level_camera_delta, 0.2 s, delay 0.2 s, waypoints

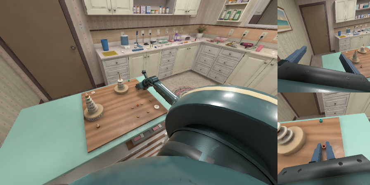R -10 469 645, -50 63 59, 76 -1 65, 15. L -479 47 -111, -38 7 92, 87 38 33, 110. Base. Head -43 40. Camera 1362, 0 64 77, 100 0 0

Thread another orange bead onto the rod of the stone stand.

R480450490500500500497 L501500500 B500500500 E502500
